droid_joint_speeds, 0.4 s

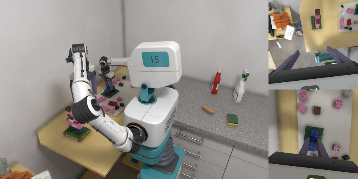R joints 105 40 -109 63 -84 92 120, 574 -379 59, -2 -16 -99, -99 16 0, 30. L joints 161 30 -118 87 148 -109 51, 331 173 380, 0 0 -100, 0 -100 0, 128. Torso joints 342. Base. Camera -286 838 1004, 39 -74 -55, -89 -46 0

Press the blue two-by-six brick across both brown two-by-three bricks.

[-0.06, -0.01, -0.01, -0.03, -0.01, -0.05, -0.01, 1.00, -0.01, -0.01, 0.00, -0.01, 0.00, 0.00, 0.00, 0.00, 0.000, 0.000, 0.000, 0.000]
